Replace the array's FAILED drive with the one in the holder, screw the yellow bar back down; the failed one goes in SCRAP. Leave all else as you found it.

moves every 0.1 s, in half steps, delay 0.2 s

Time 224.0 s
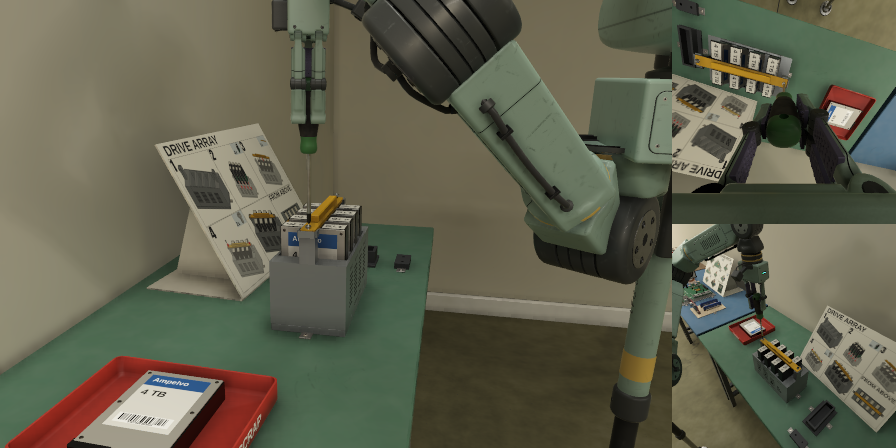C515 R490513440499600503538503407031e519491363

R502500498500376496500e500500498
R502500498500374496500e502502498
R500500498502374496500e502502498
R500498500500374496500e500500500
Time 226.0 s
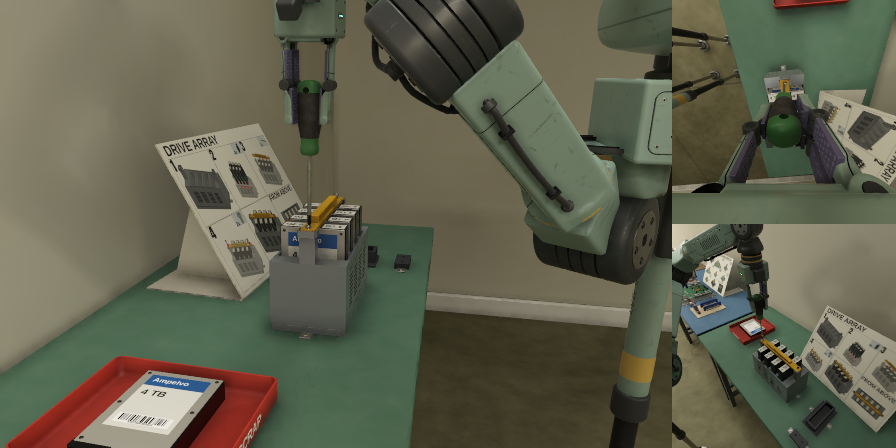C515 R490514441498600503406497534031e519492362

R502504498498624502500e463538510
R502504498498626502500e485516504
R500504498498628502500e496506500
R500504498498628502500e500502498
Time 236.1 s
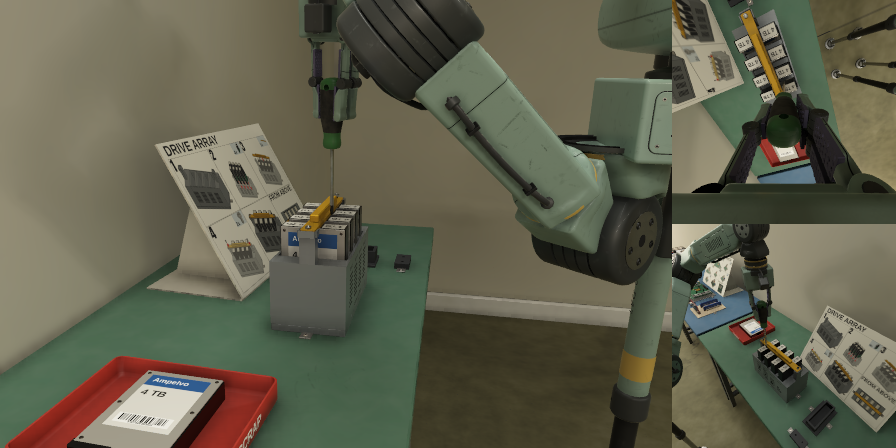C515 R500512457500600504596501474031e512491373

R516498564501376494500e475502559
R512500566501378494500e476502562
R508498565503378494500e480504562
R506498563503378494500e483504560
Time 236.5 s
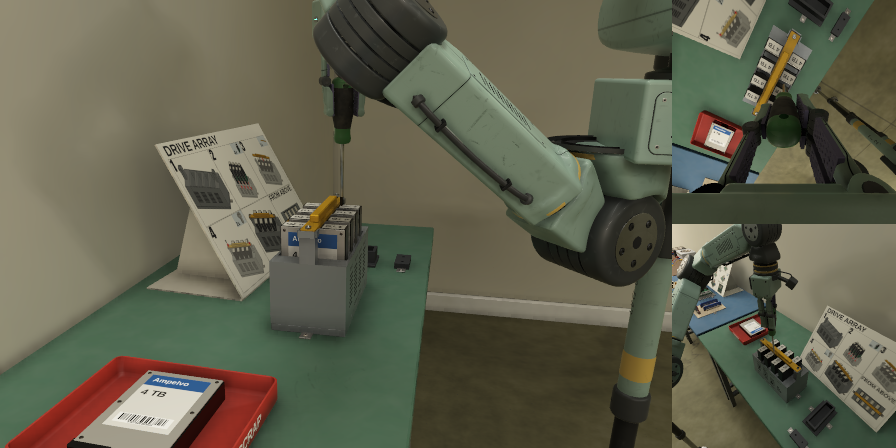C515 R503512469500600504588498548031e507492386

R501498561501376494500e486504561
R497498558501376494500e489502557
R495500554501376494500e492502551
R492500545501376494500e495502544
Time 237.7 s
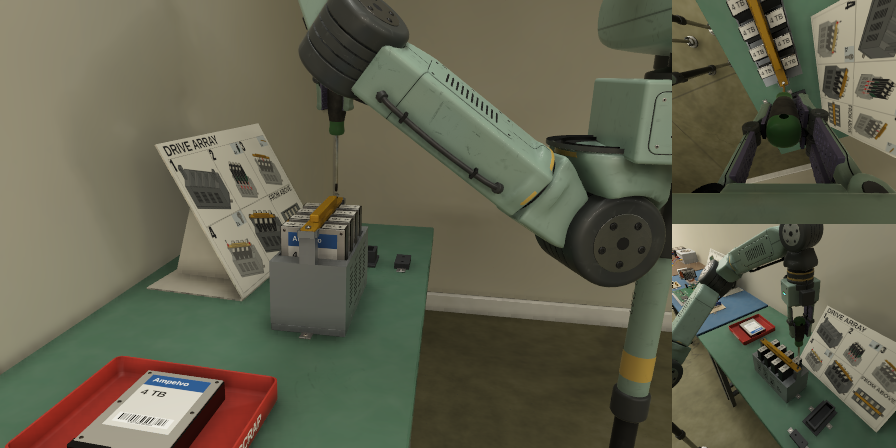C515 R500512491500600505415497553031e503493407

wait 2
R502500498
R502502496
R502508498
R502512500500508500500
R500510500500550504500
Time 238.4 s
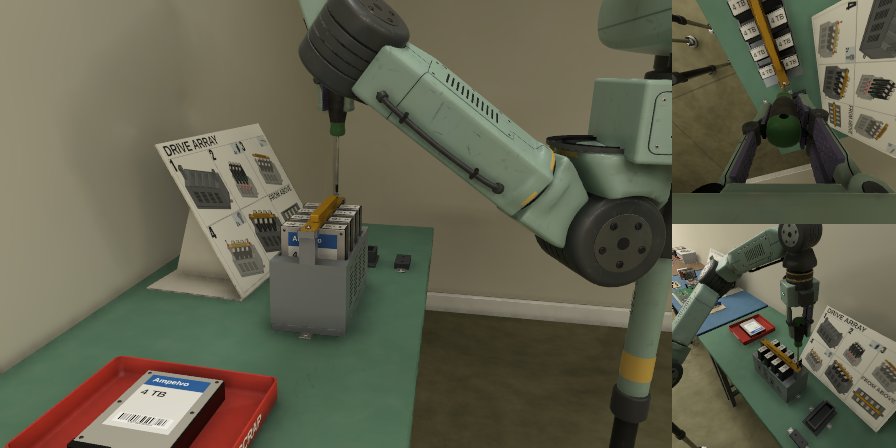C515 R501512490500600505416497554031e503493407

R502506498499596506500
R500506498499620506500
R498506498499626506500e484528512
R498506498499628506500e494512503
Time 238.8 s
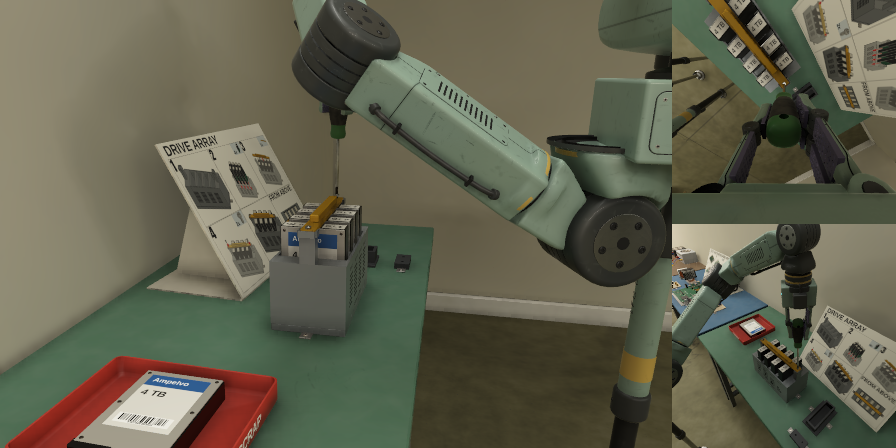C515 R501513490499600506466494594031e500498409

R500506498499628506500e498504498
R500506498499626506500e498502498
R498504498499628506500e498502500
R498504498499628506500e498502500
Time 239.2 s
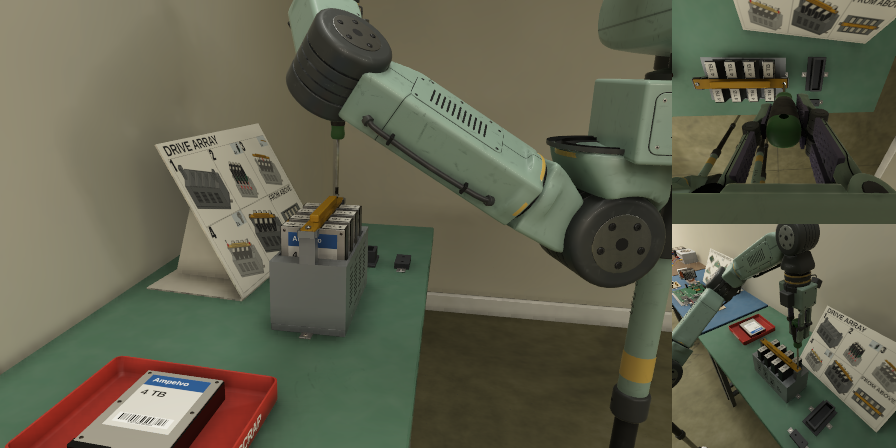C515 R501513490499600506552495585031e499499409

R498504500499626506500e498502500
R498504500499628508500e500502502
R498504500499630508500e500502502
R498504500499628506500e500502502
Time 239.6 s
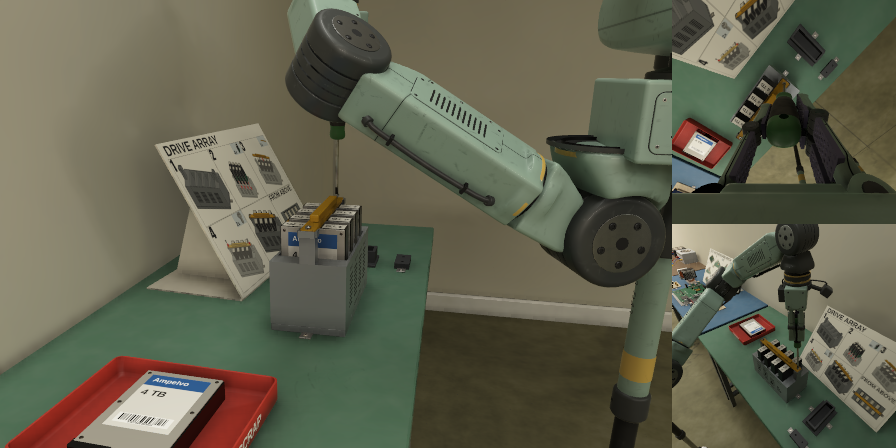C515 R500513490499600506597499524031e499499408

R496504501497628506500e500500502
R498504502497628508500e500500504
R498504502499626508500e500500504
R498504502499630508500e500502502
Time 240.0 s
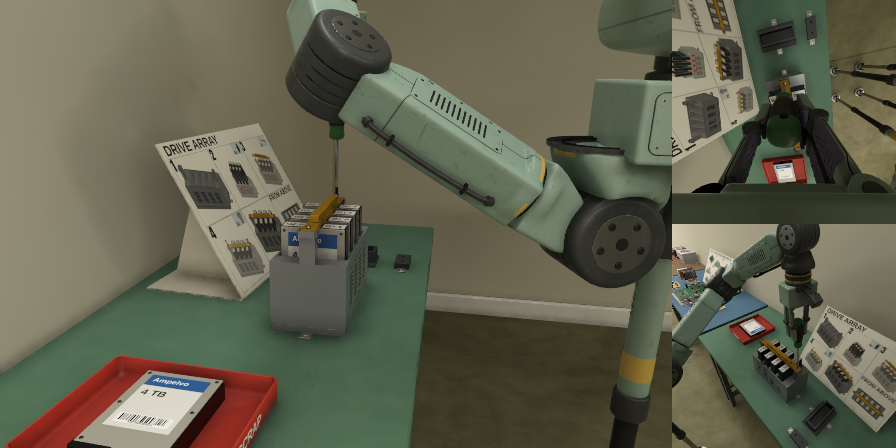C515 R500513490500600506572505431031e499499409

R498504502499628508500e500500502
R500504502499626508500e500500502
R500504502499626508500e500500502
R500504502499626508500e500500504
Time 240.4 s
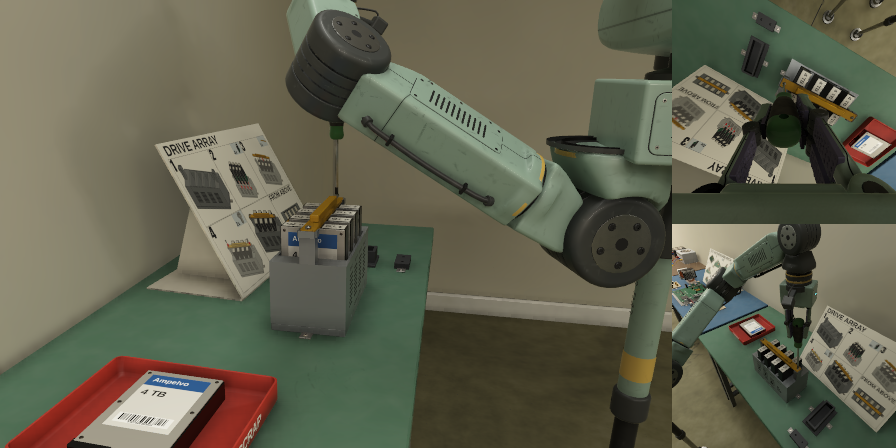C515 R500513490500600506491506401031e499499409

R500504502499620508500e500500502
R500504502500578504500
R500504500500530502500
hold
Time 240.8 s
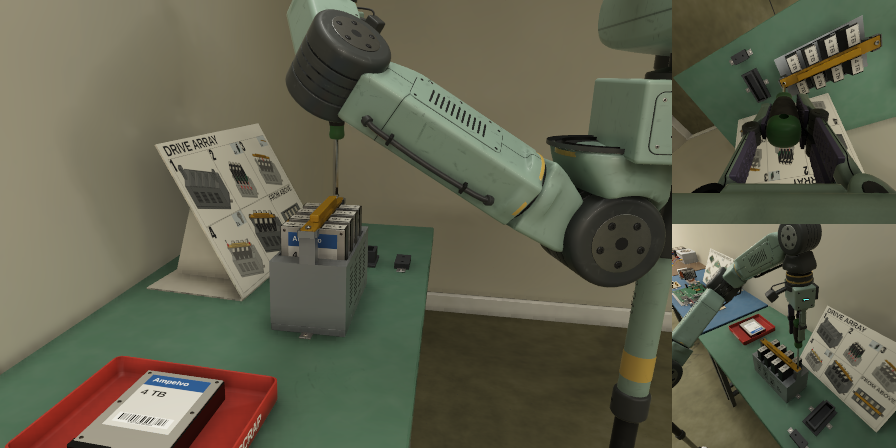C515 R500513490500600506431504428031e499499410

hold
R500496502e506490501
R500490502498490500500e512482499
R500490500498450498500e517472492
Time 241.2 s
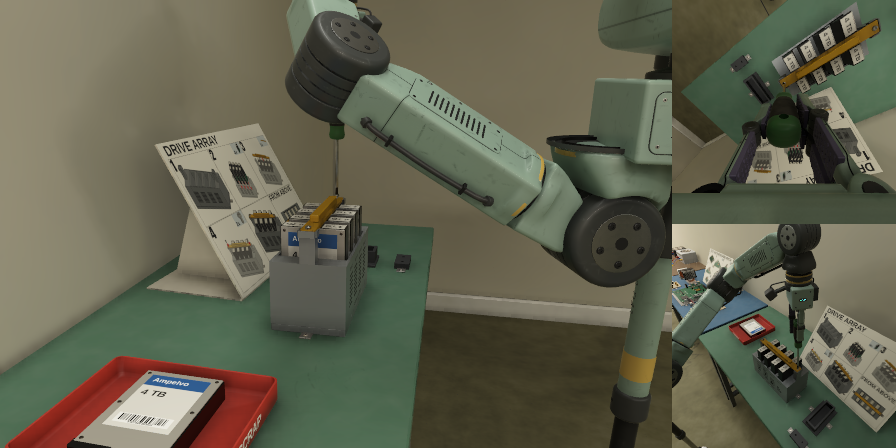C515 R500513490500600506430504429031e499499409

R500494498501404494500e523464481
R498498498501380494500e519472480
R498498498501376492500e509486489
R498500498501376492500e502496496
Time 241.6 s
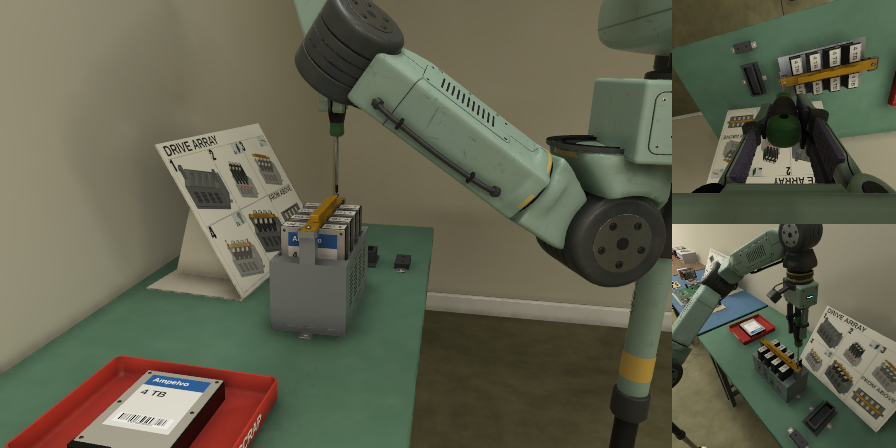C515 R500512490500600506489505401031e503493407

R500500498499372492500e500500498
R502500498499376492500e500500500
R502498498499372492500e500500500
R500500498501372494500e500500498
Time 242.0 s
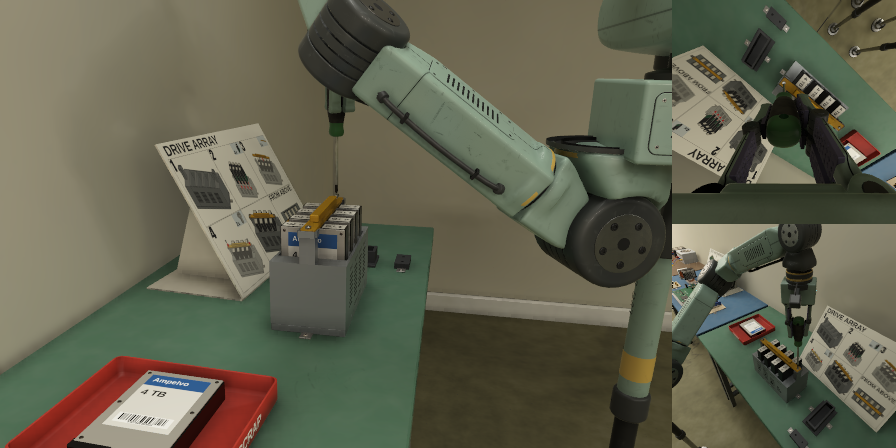C515 R500512490500600506570504429031e503493406

R500500498501372494500e500500498
R502500500499376492500e500500500
R502498500499376492500e500500502
R502498500499374492500e500500502
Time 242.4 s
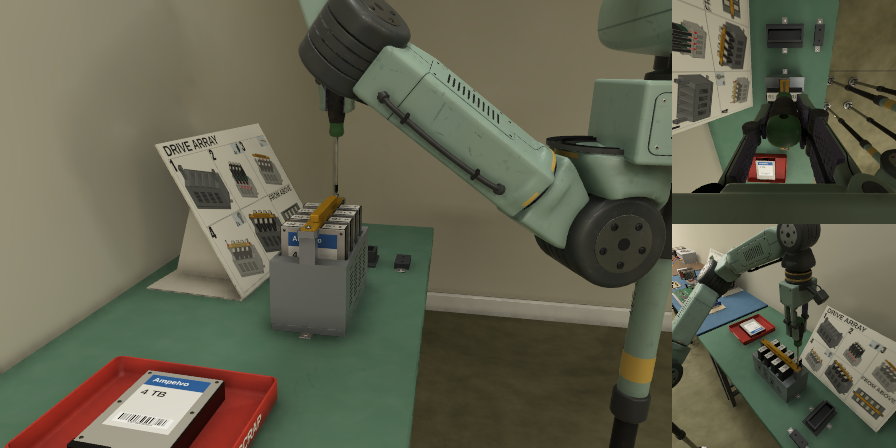C515 R500512490500600506599499511031e503493406

R502500500501374494500e498502500
R502500500501374494500e500500500
R502500502499374492500e500500502
R502500502499372492500e500500502
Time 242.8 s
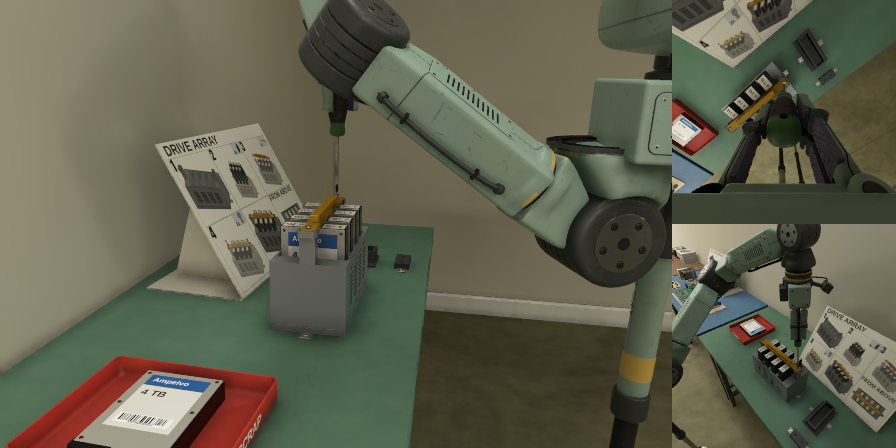C515 R501512490500600506564496577031e503493406

R502500502499374492500e500500502
R500500502499374494500e502500502
R500498502501374492500e500500502
R500498502501374492500e500502502
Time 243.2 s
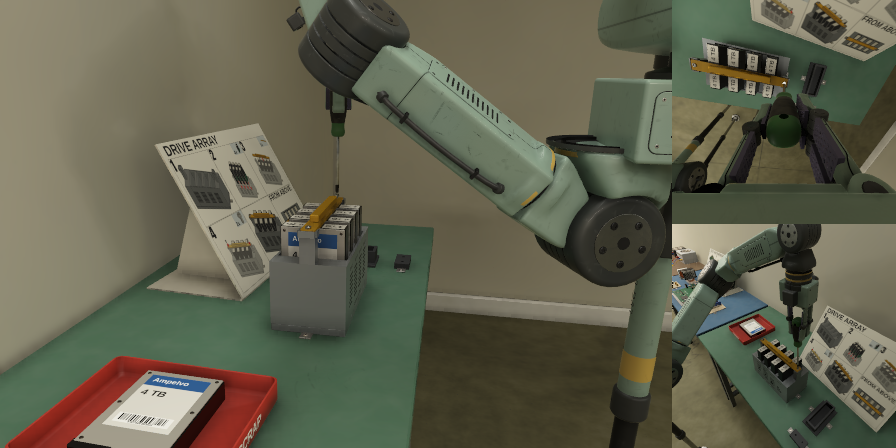C515 R501512490500600505468495595031e503493407

R500500500499382494500e498502500
R500508500499424496500
R500512500500476498500
R500510500500544502500
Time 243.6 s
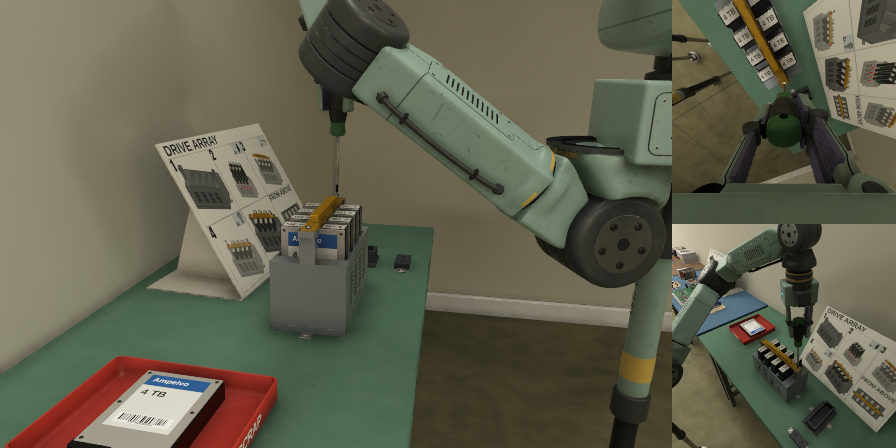C515 R501513490500600505416497555031e503493407

R500504498499594506500e476538517
R500504500499622506500
R500504498499626506500e485526510
R500504498501628506500e496508500
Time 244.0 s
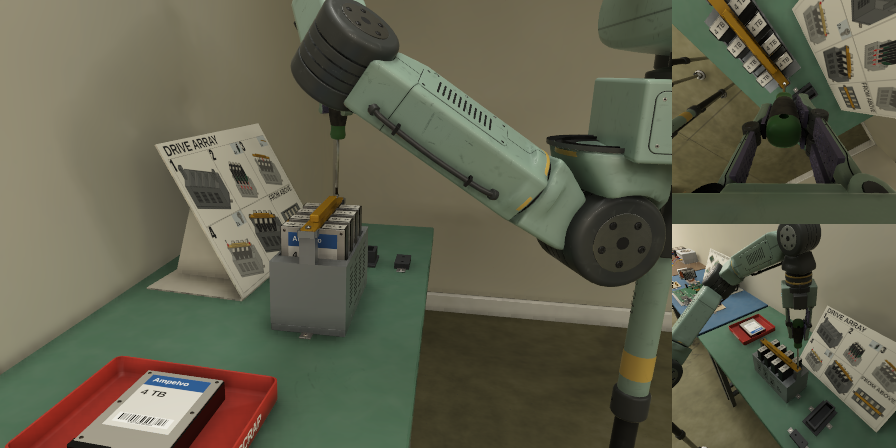C515 R501513490500600505467495594031e499498409

R500504498501626506500e501502494
R498504498499626506500e500502498
R498504498499626506500e498502500
R498504498499626506500e498502498
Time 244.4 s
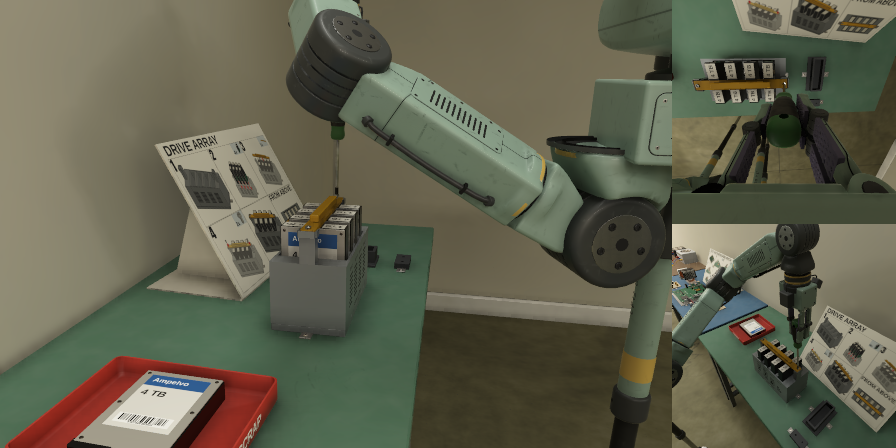C515 R501513490499600506543495590031e499499409

R498504498499630506500e498500500
R498504500499626506500e500500500
R498504500499628506500e500500502
R498504500499628508500e500502502
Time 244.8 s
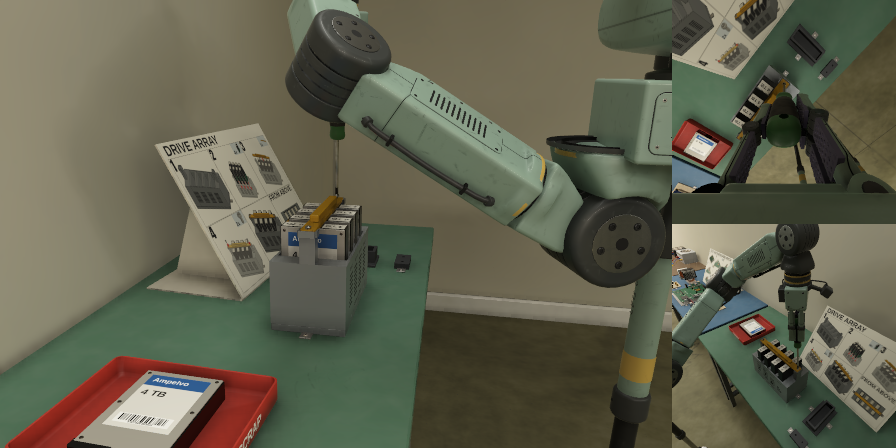C515 R500513490500600506597499524031e499499408

R498504500499628508500e500500502
R498504502497626508500e500500504
R498504502497626508500e500500504
R498504502499626508500e500500502
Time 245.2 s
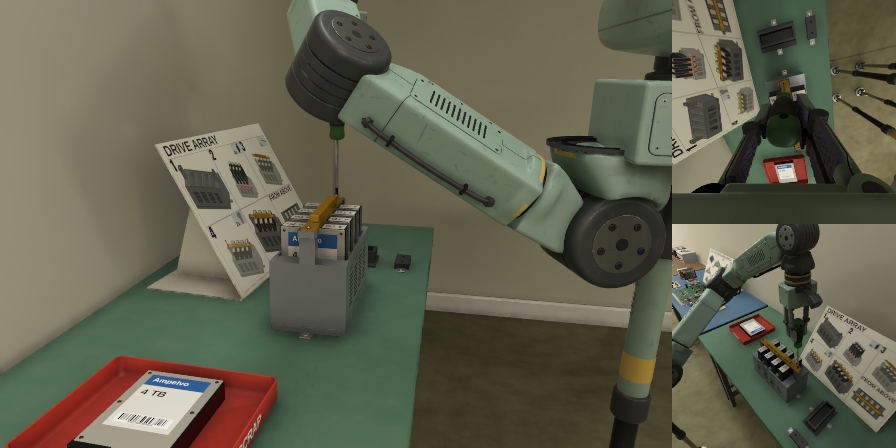C515 R500513490500600506579504438031e499499409

R498504500499626506500e500500502
R498504502499628508500e500500502
R500504502499628508500e500500502
R500504502499626508500e500500502
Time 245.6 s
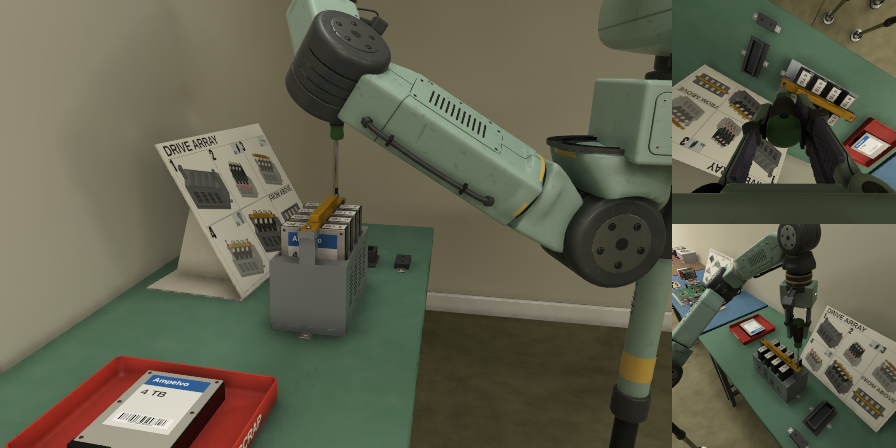C515 R500513490500600506491506401031e499500409

R500504502499620508500e500500502
R500504502499576506500
hold
R498504500500506500500
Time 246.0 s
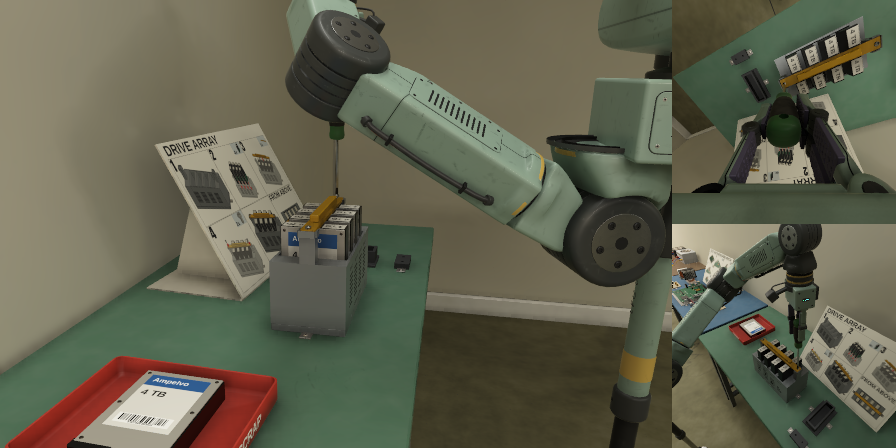C515 R500513491500600506430504428031e499500410

hold
R500502500
R500496500e508488497
R500490500500490500500e513480496
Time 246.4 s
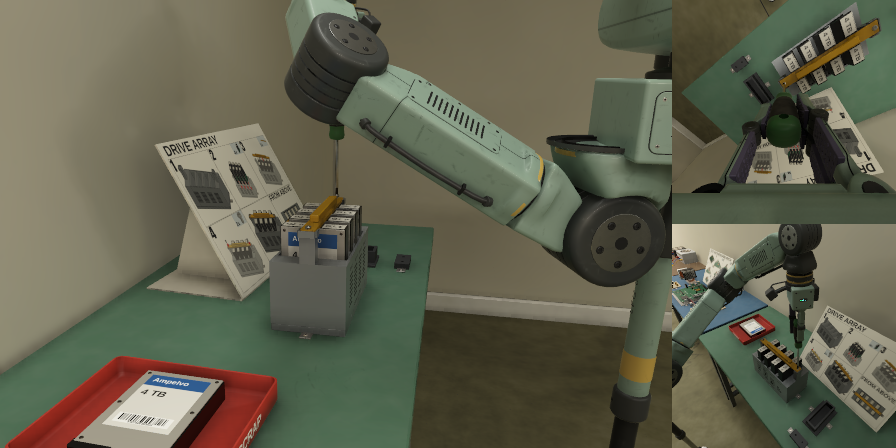C515 R500513490500600506430504429031e498500410

R500490500500450498500
R500494498499404496500
R498498498499378494500e520468482
R500498498501374492500e511482489
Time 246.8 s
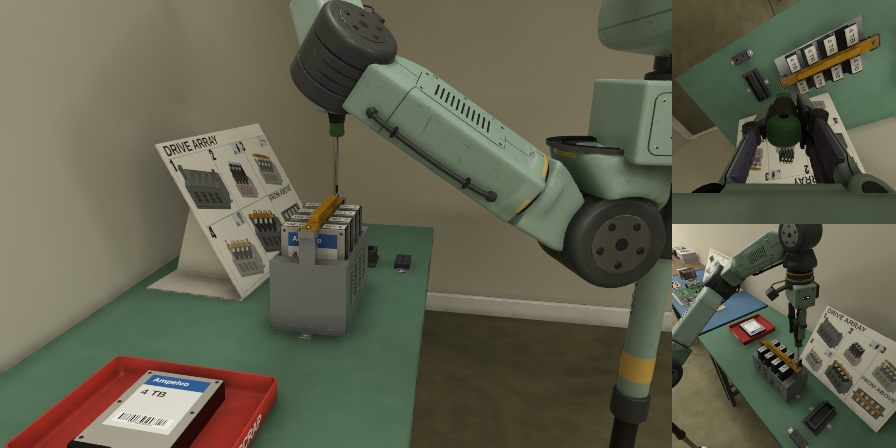C515 R500512490500600505457505410031e502495408

R500500498501372492500e503496494
R500500498501376492500e500500498
R500500500499374492500e500500500
R500498498499374492500e500500500
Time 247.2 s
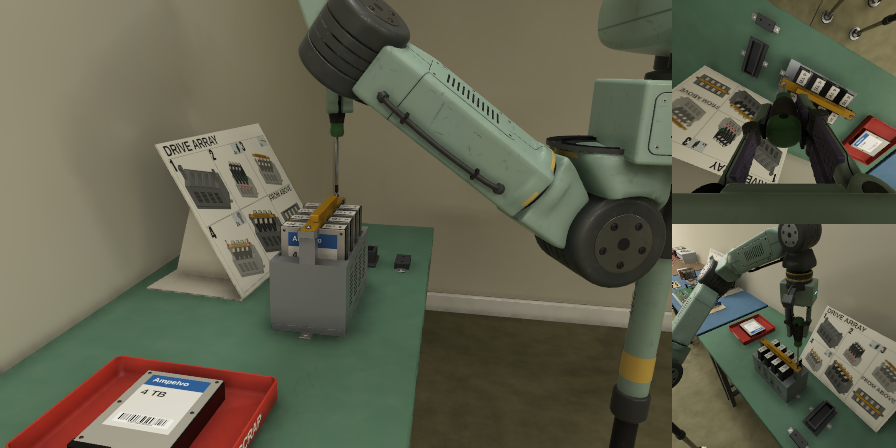C515 R500512490500600506553505416031e503493406

R500500498499374494500e500500500
R500500498501374494500e500500498
R502500500501374494500e500500500
R502498500501376492500e500500500
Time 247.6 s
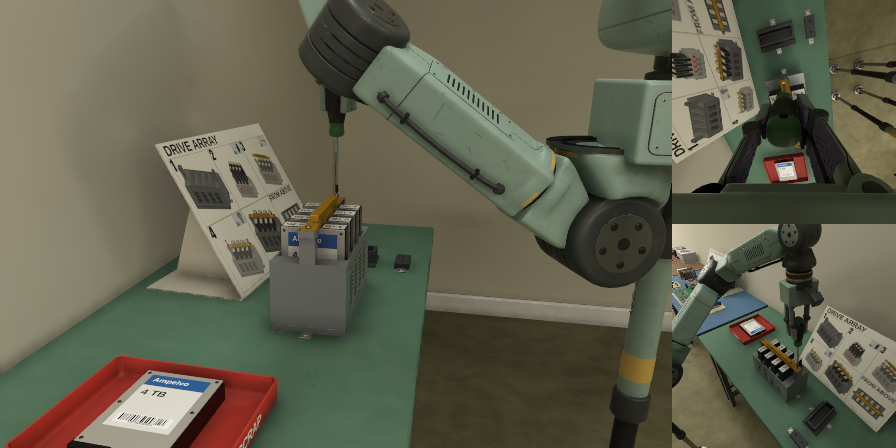C515 R500512490500600506598501478031e503493406

R502500500499374492500e500500502
R502500500499374492500e500500500
R502500500499376492500e500500502
R502498500501374492500e500500500
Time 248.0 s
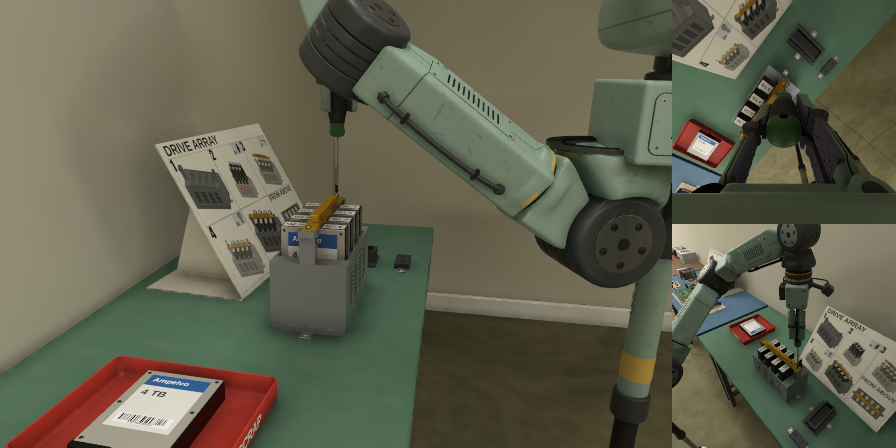C515 R500512490500600505578497562031e503493406

R502498500499374494500e500500502
R500500502499374494500e500500502
R500500502499374492500e500500502
R500500502501374492500e500502500
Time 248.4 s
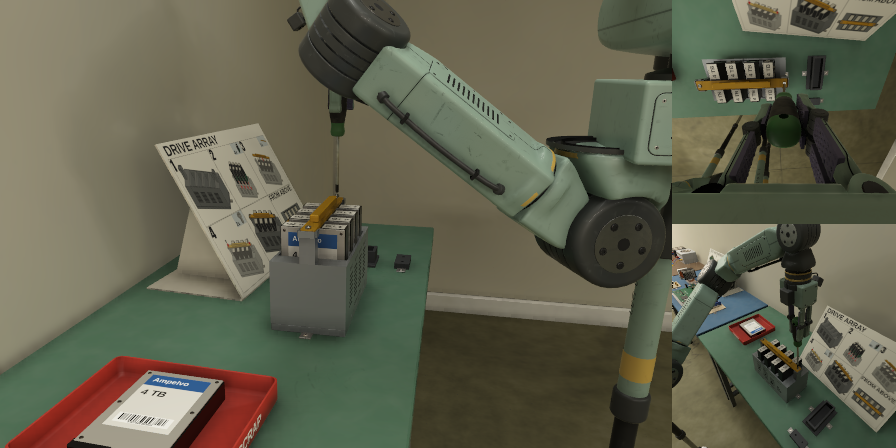C515 R501512490500600505490495599031e503493406

R500500502501374492500e500500502
R500500502499382494500e500500502
R500506500499426496500
R500512500500476498500
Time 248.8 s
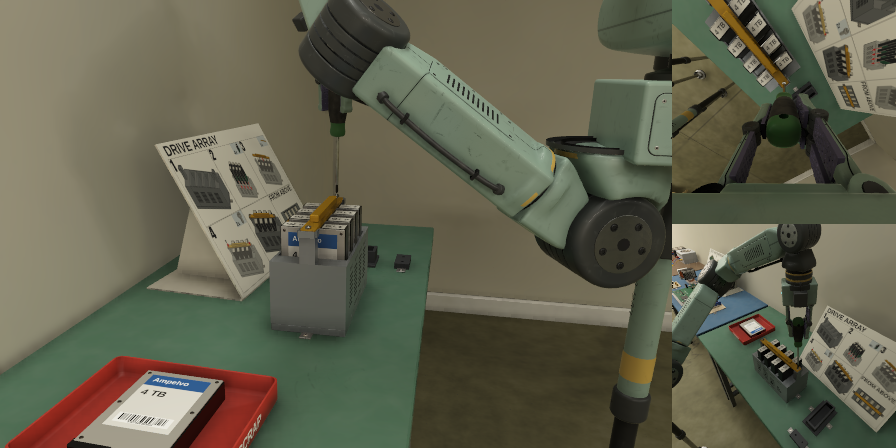C515 R501512490500600506424496565031e503493407

R500510500500544502500e483526506
R500506500499594506500e473540519
R500504500499620506500
R500504498501628506500e485526508
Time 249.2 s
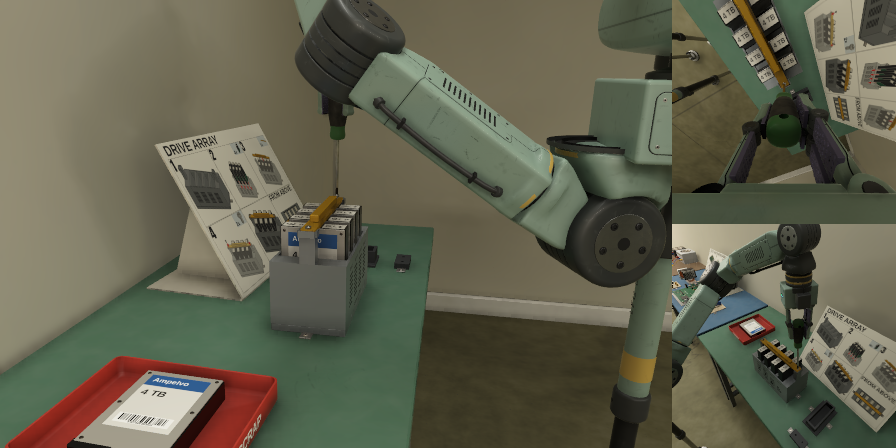C515 R501514490499600505445495584031e501496408

R500504498501630506500e494510499
R500504498501626506500e499502496
R498504498499630506500e498502498
R498504498499630506500e498502498
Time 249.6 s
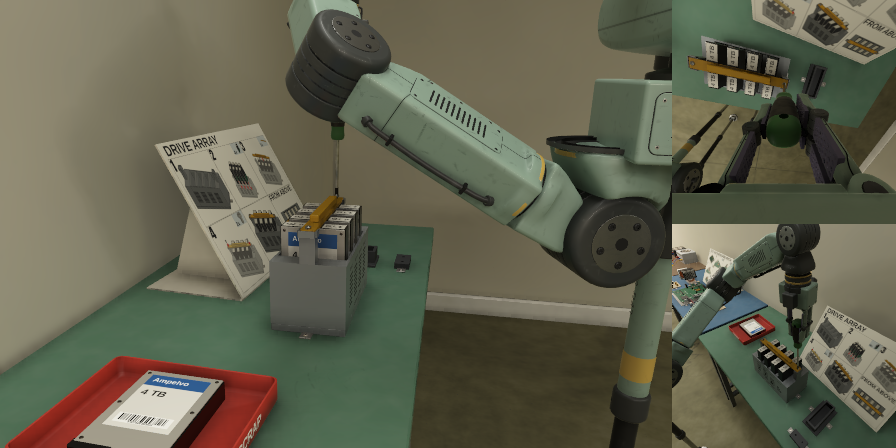C515 R501514490499600506521494598031e499499409

R498504498499628506500e498502500
R498504500499628506500e500502500
R498504500499628506500e500502500
R498504500499630508500e500502500
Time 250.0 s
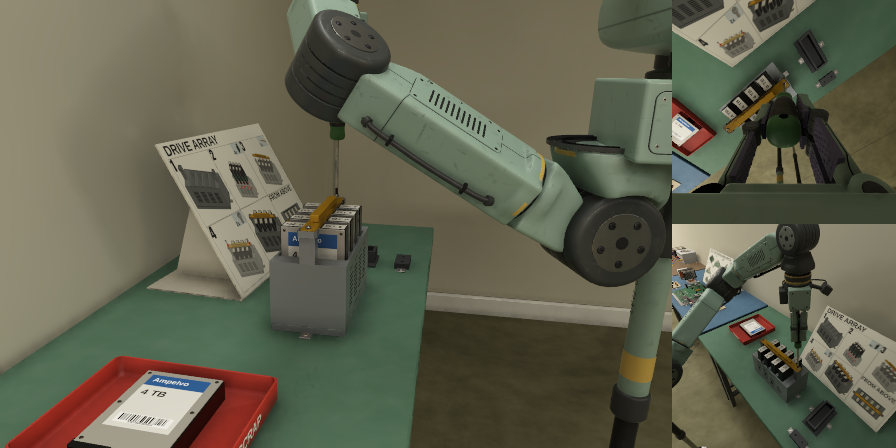C515 R500514490500600506589498545031e499499409

R498504500499626508500e498502500
R498504500499630508500e498502502
R498504500499630508500e500500502
R498504502499628508500e502498502
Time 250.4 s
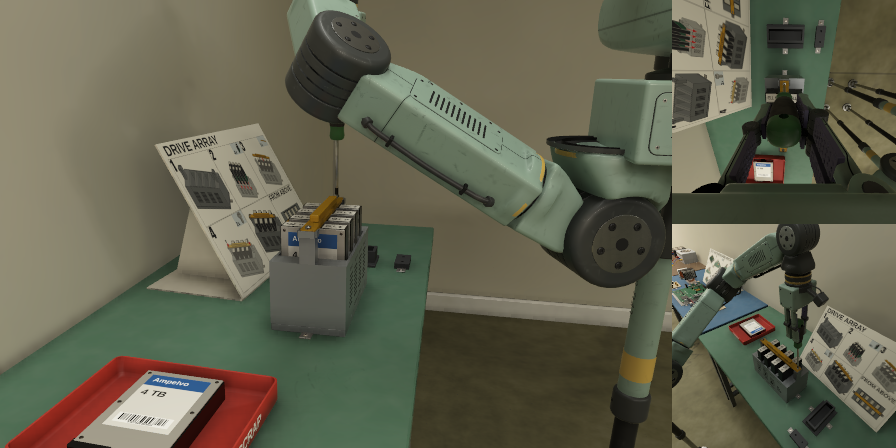C515 R500514490500600506585504448031e499500409

R498504502499628508500e500500502
R498504502499628508500e500500504
R500504502499630508500e500500502
R500504502499626508500e500500502
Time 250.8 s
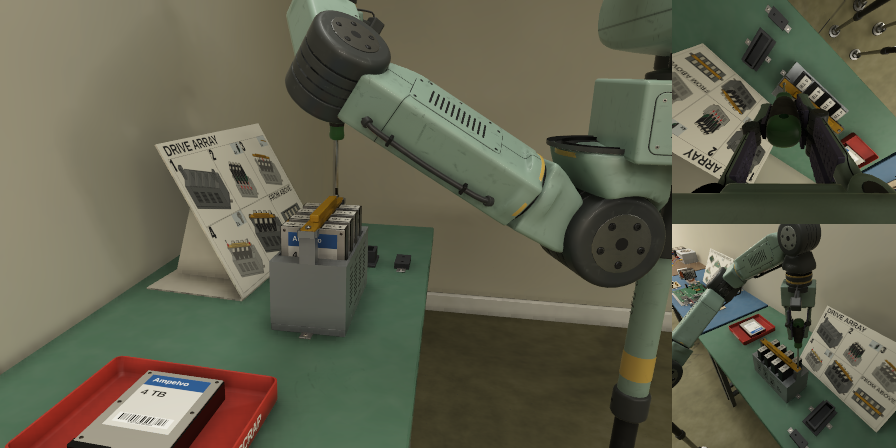C515 R500514490500600506513506401031e499500409

R500504502499630508500e500500502
R500504502499622508500e500500500
R500504500499580506500
R500504500500532502500
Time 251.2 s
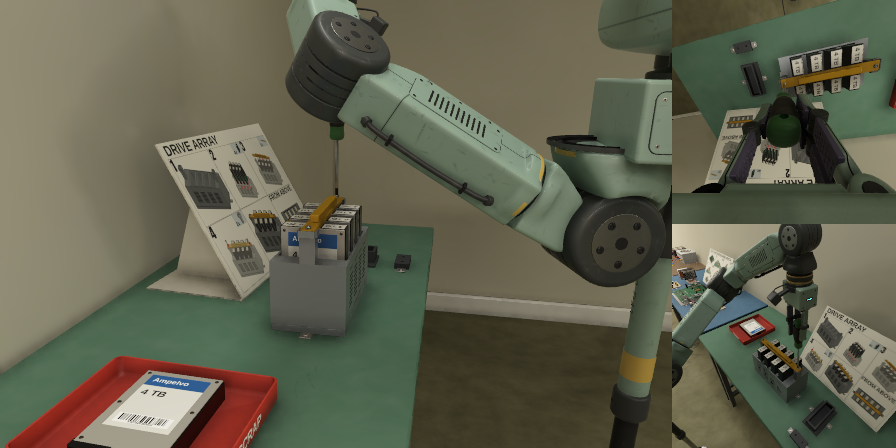C515 R500514491500600506440505420031e499499410

hold
hold
R500496500
R500490500500492500500e511482495
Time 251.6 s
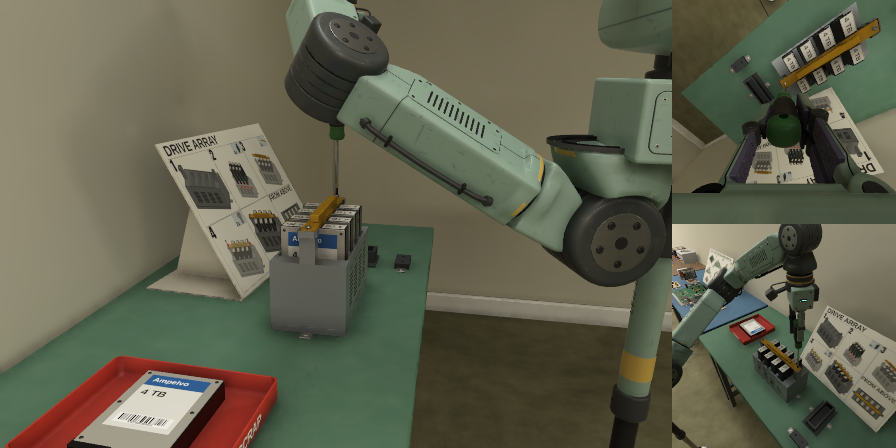C515 R500514490500600506430504429031e499500410

R500490500500450498500
R500494498500404496500
R498498498501378494500e522468483
R500498498499374492500e513482490
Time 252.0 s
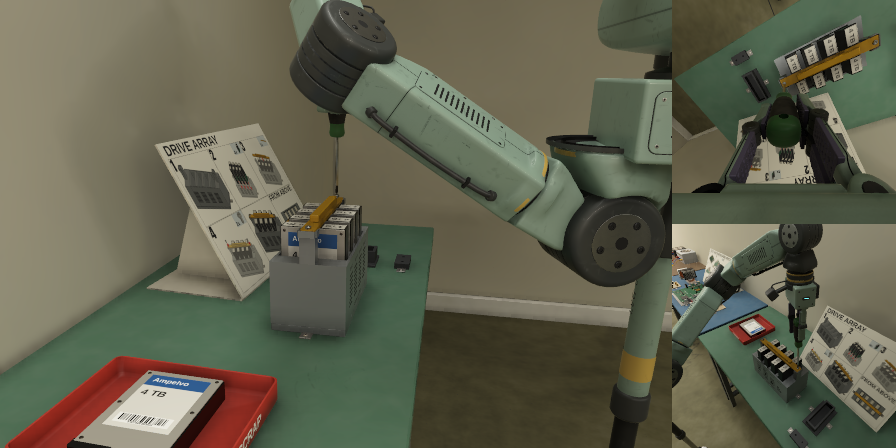C515 R500512490500600506457505410031e502495408

R500500498501374492500e502496496
R500500500501376492500e500500498
R498500498501374492500e498502498
R500498498499374492500e500500500
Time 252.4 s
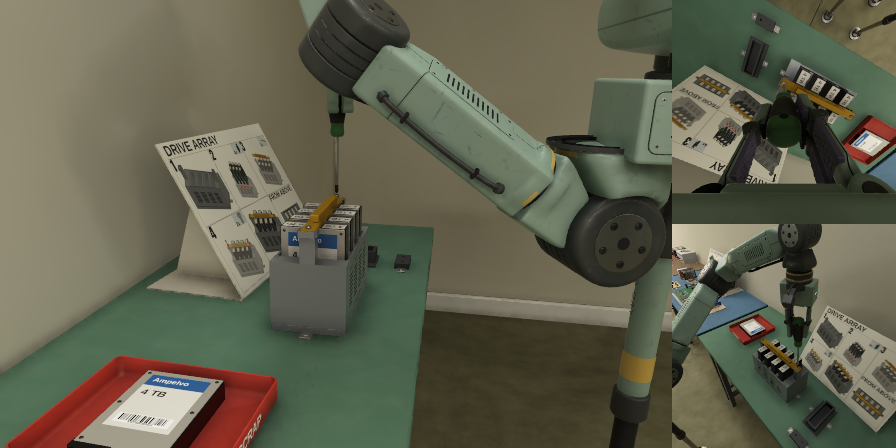C515 R500512490500600506553505416031e503493406

R500500498499376492500e500500500
R502500500499374492500e500500500
R500500500499374494500e500500500
R502500500499372494500e500500500
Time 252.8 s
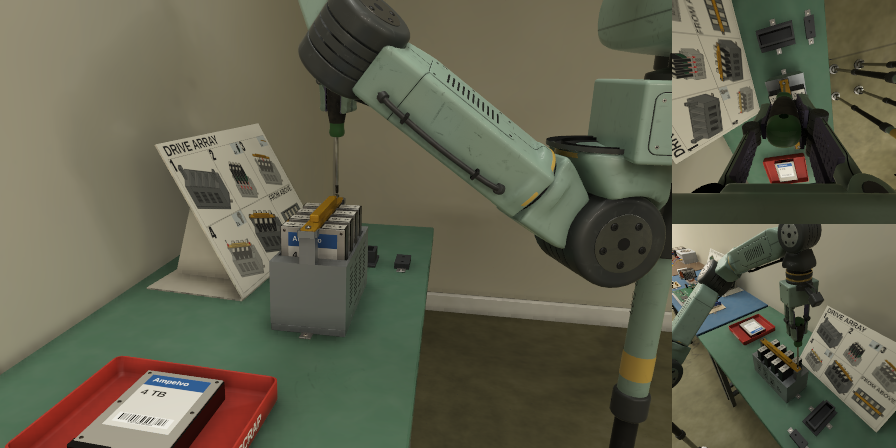C515 R500512490500600506597501477031e503493406

R502500500501374494500e500500498
R502498500501376492500e500500498
R500498500501374492500e500500500
R502500500499372492500e500500502
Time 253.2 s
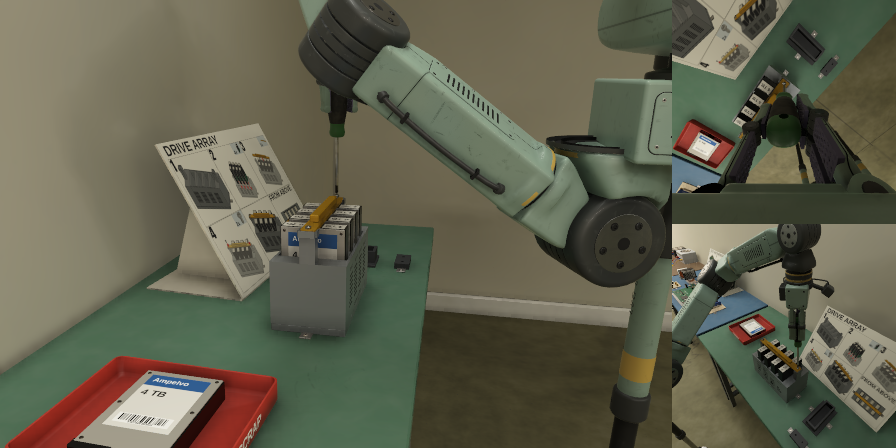C515 R500512490500600506579497561031e503493406

R502500500499372492500e500500502
R502500500499372492500e500500502
R500500502499376494500e500500502
R500500502499374494500e500500502
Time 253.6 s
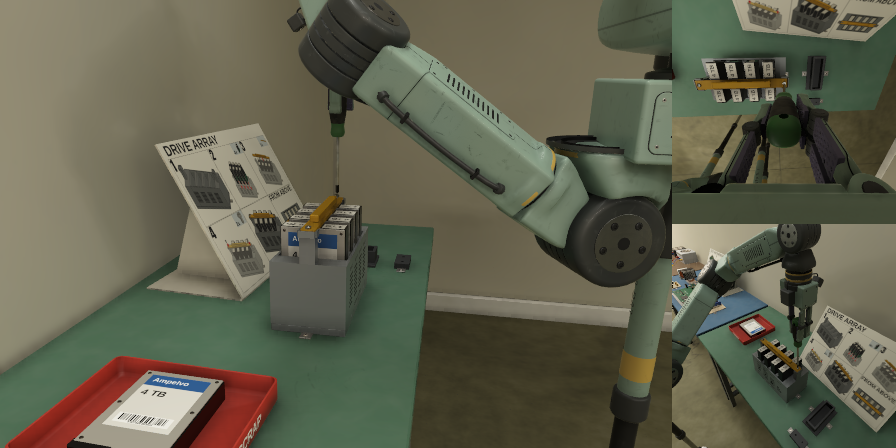C515 R501512490500600506501494600031e503493406

R500500502501376492500e500502502
R500500500501382492500e500502500
R500506500500422496500
R500510500500476500500
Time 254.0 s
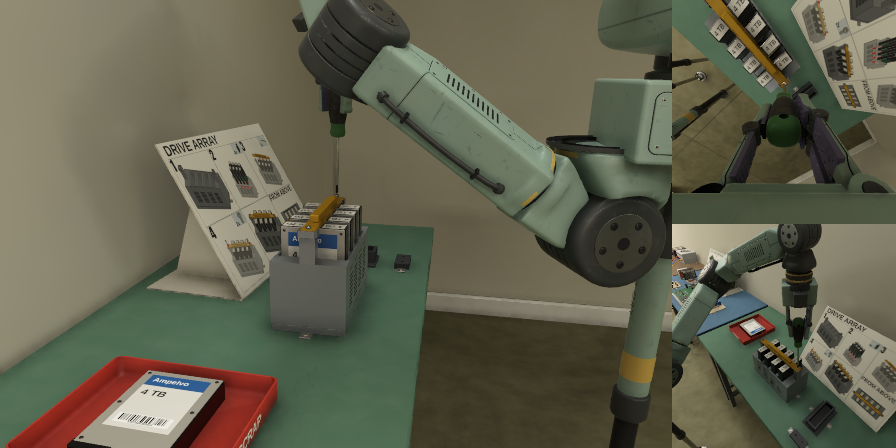C515 R501512490500600506419497558031e503493406

R500510500500544502500e483524508
R500506500500594504500e472540519
R500504500499620506500
R500504498501626506500e485526510
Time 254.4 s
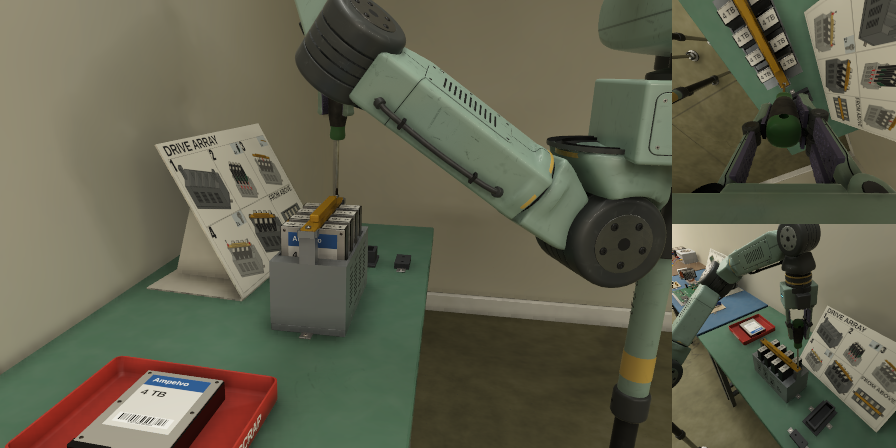C515 R501514490500600505446495584031e501496408

R500504498501628506500e494512501
R498504498499628506500e498504498
R498504500499628506500e498502498
R498504498499628506500e500502498
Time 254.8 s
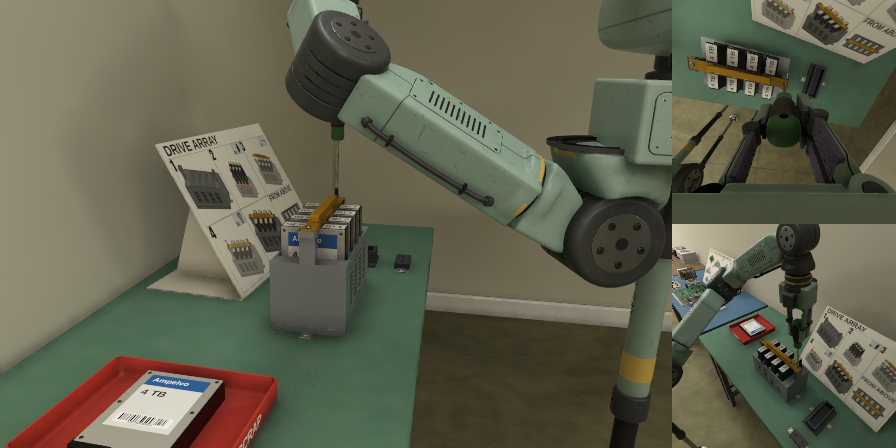C515 R501514490500600506521494598031e499500409

R498504498499628508500e500502498
R498504498499628508500e500502498
R498504500499630508500e498500500
R498504500499628506500e500500500
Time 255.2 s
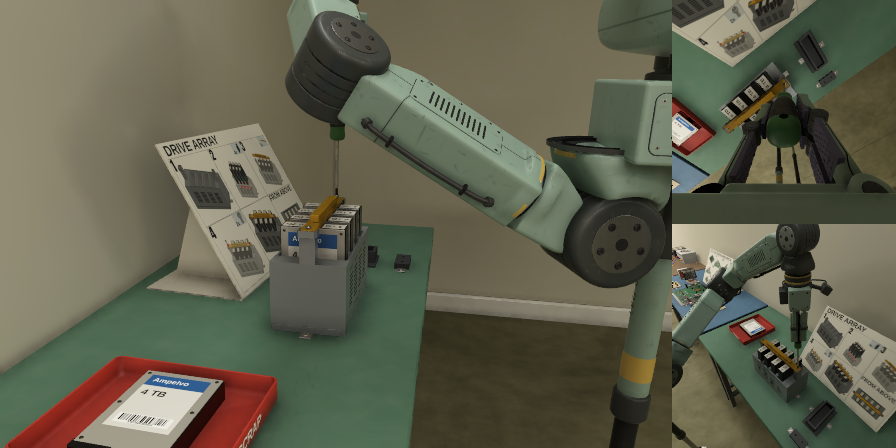C515 R500514490499600506594498534031e499500409

R498504500499628506500e500500502
R498504500499626508500e500500502
R498504502499628508500e500500502
R498504502499626508500e500500502
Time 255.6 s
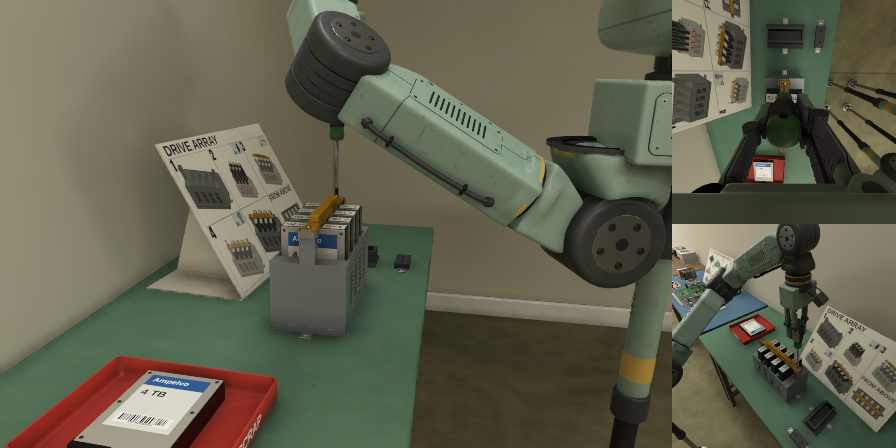C515 R500514490500600506586504449031e499500409

R498504502499630508500e500500502
R500504502499628508500e500500502
R500504502499628508500e500500502
R500504502499628508500e500500502
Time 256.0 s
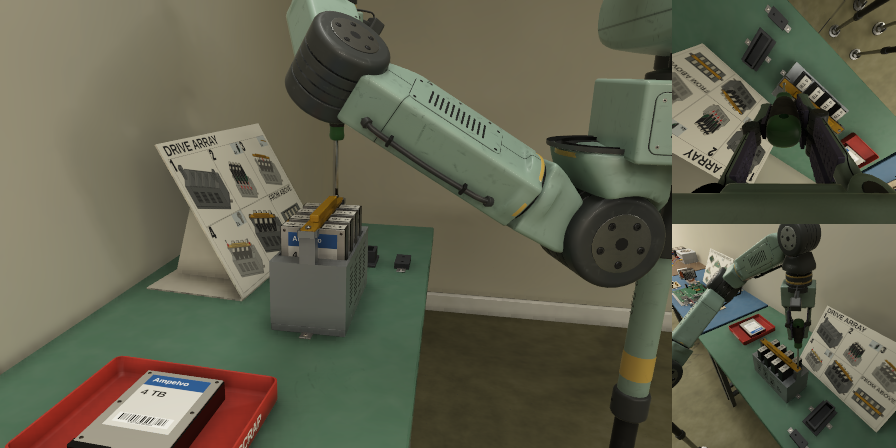C515 R500514490500600506524506403031e499500409

R500504502499628508500e500500500
R500504500499620508500e500502500
R500504500500576504500
R500504500500530502500
